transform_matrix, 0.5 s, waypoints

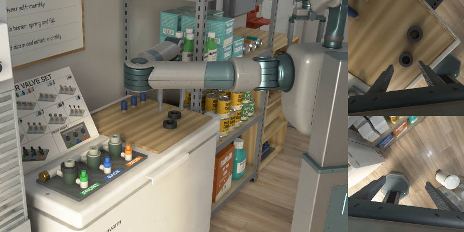R 504 -140 1162, 0 0 -100, 0 -100 0, 128. L 389 488 946, 0 1 -100, 5 -100 -1, 80. Base. Camera -1382 915 1691, 89 -22 -40, -23 -97 4
right matrix: 1.000 -0.001 -0.002 0.504 -0.001 -1.000 -0.001 -0.140 -0.002 0.001 -1.000 1.162; gripper: 0.128
left matrix: 0.999 0.054 -0.002 0.389 0.054 -0.999 0.007 0.488 -0.002 -0.007 -1.000 0.946; gripper: 0.080
base: 0.000 0.000 0.000

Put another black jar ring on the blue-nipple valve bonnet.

right matrix: 1.000 -0.001 -0.003 0.504 -0.001 -1.000 0.000 -0.140 -0.003 0.000 -1.000 1.162
left matrix: 0.998 0.056 0.001 0.391 0.056 -0.998 0.003 0.489 0.001 -0.003 -1.000 0.875
